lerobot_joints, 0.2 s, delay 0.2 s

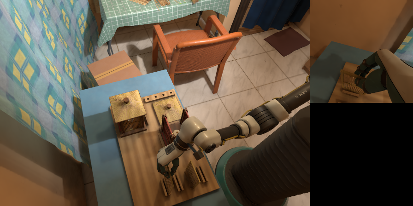R joints 49 0 62 13 -69 21, 705 -172 249, 9 42 -90, 98 -21 0, 1, tips 15 36 124, 24 53 125, 7 53 125, -10 41 58, -22 41 53. Torso joints 431. Base. Camera 844 -23 1100, -23 -47 -85, -91 42 1
{"j1.pos": 49.5, "j2.pos": 0.3, "j3.pos": 62.1, "j4.pos": 13.3, "j5.pos": -69.0, "j6.pos": 20.7, "grip.pos": 2, "thumb_x.pos": 15.2, "thumb_y.pos": 36.2, "thumb_z.pos": 124.3, "index_x.pos": 23.8, "index_y.pos": 52.6, "index_z.pos": 125.4, "middle_x.pos": 6.7, "middle_y.pos": 52.8, "middle_z.pos": 125.5, "ring_x.pos": -9.8, "ring_y.pos": 41.5, "ring_z.pos": 57.8, "little_x.pos": -21.7, "little_y.pos": 40.5, "little_z.pos": 52.6, "t1.pos": 430.8, "forward.pos": 0.0, "left.pos": 0.0, "turn_left.pos": 0.0}

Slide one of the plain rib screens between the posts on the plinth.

{"j1.pos": 43.5, "j2.pos": -1.6, "j3.pos": 80.4, "j4.pos": -2.2, "j5.pos": -79.3, "j6.pos": 39.3, "grip.pos": 0, "thumb_x.pos": 16.1, "thumb_y.pos": 44.0, "thumb_z.pos": 122.2, "index_x.pos": 22.8, "index_y.pos": 48.3, "index_z.pos": 123.8, "middle_x.pos": 6.3, "middle_y.pos": 50.2, "middle_z.pos": 124.1, "ring_x.pos": -10.0, "ring_y.pos": 40.9, "ring_z.pos": 58.3, "little_x.pos": -21.3, "little_y.pos": 40.6, "little_z.pos": 52.5, "t1.pos": 430.8, "forward.pos": -0.1, "left.pos": 0.0, "turn_left.pos": 0.0}
